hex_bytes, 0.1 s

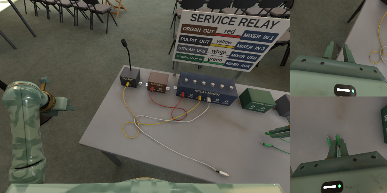R 610 567 215, -39 91 12, 28 0 96, 11. L -352 473 300, 1 92 39, 100 -1 -1, 31. Base. Head 0 52. Camera 619, 0 79 61, 100 0 0

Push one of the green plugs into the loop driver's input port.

85D8237DD7667F7956FFE800800800800800800B8D800800800800800
